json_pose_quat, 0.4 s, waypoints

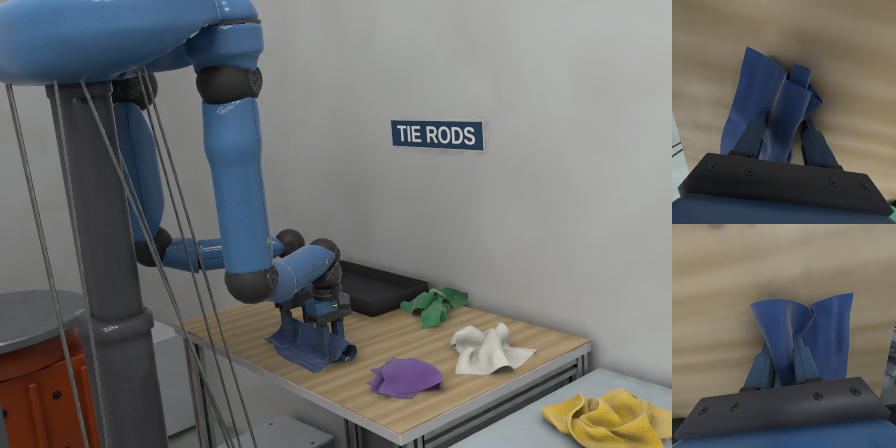R 352 -66 878, 0 -1 -100, -100 2 0, 27. L 357 73 881, 1 0 -100, 100 -2 1, 49. Base. Camera -632 -1452 1544, 58 78 -22, 79 -61 -9
{"right": {"position": [0.352, -0.066, 0.878], "rotation": [0.002, 0.701, -0.714, 0.001], "gripper": 0.027}, "left": {"position": [0.357, 0.073, 0.881], "rotation": [0.003, 0.713, 0.701, 0.002], "gripper": 0.049}, "base": [0.000, 0.000, 0.000]}

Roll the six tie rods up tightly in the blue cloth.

{"right": {"position": [0.351, -0.065, 0.878], "rotation": [-0.004, 0.700, -0.714, 0.005], "gripper": 0.021}, "left": {"position": [0.356, 0.072, 0.875], "gripper": 0.042}}
